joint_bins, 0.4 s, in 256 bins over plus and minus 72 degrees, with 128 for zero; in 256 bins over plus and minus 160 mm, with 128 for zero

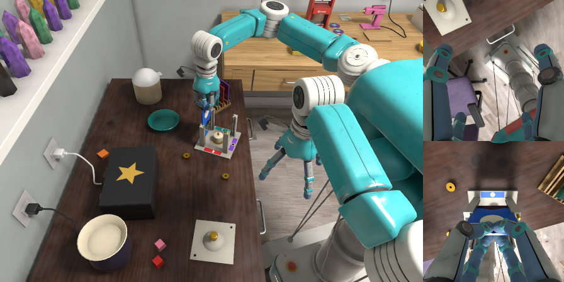R joints 64 85 -53 101 -84 92 25, 449 -430 159, 0 0 -100, -99 -13 0, 3, tips 0 -8 122, 8 0 122, 0 8 123, -8 0 122. L joints 104 17 -62 91 -79 100 8, 350 -60 244, 0 0 -100, 0 -100 0, 126, tips 0 73 123, 73 0 123, 0 -73 123, -73 0 123. Torso joints 354. Camera 650 272 775, -20 -65 -73, -96 29 1

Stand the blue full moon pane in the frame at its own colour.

123 126 121 128 123 118 127 0 128 128 128 128 128 128 128 128 128 128 128 128 128 128 128 128 128 128 128 255 128 128 128 128 128 128 128 128 128 128 128 128 128
